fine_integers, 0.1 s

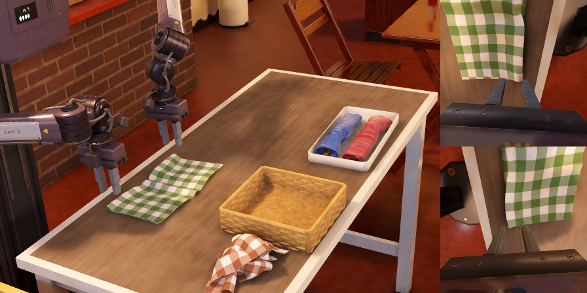R 314 -32 61, 8 0 -100, 100 1 8, 31. L 311 250 62, 9 0 -100, -100 -1 -9, 32. Base. Camera 1331 -1138 905, -47 76 -45, 86 50 -6
31429,-3164,6109,21635,21956,909,3136,31144,25034,6169,-21920,21609,-931,3159,0,0,0

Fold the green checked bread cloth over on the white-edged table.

31296,-3024,5667,21639,21952,912,3136,30905,24886,5694,-22088,21578,-943,3159,-18,20,-1
